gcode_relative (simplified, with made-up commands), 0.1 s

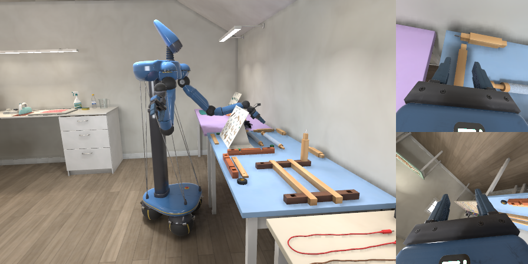R 167 -725 1136, 13 -75 -65, 44 63 -64, 60. L 794 268 921, 68 18 -71, 25 -97 0, 52. Base. Camera 694 -2069 1371, -21 95 -23, 98 20 -3

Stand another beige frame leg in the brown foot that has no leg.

T2 G91 G1 X-0.7 Y0.0 Z-11.2
